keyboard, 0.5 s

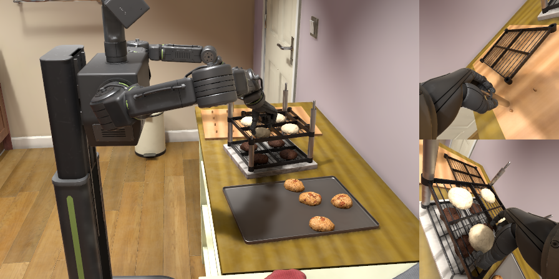R 160 556 1372, 0 100 0, 73 1 68, 41, tips 13 3 100, 13 76 100, 6 37 57, -9 35 51, -18 34 45. L 88 609 1884, 0 100 0, -100 0 1, 12, tips 13 -27 104, 20 -52 105, 5 -52 105, -8 -33 55, -18 -33 50. Camera 1551, 0 39 92, 100 1 0

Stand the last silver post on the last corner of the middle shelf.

R> d39 r11 s65 e2 z2 middle 0 0 3 ring 0 0 2 little 0 0 3 L> d3 r51 s57 e6 x12 thumb -1 -5 -1 index 0 4 -1 middle -1 4 -1 ring 0 0 -3 little 1 0 -2
